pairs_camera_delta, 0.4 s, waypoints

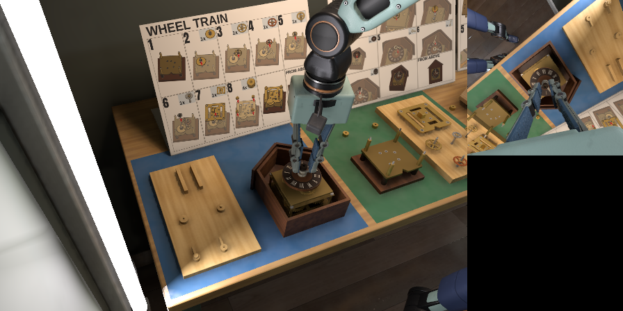R 140 11 735, -2 69 72, -100 0 -3, 21. Camera 1511, 2 -70 -72

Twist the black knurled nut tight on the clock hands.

rotation rx=+1.0 ry=-35.4 rz=-36.8
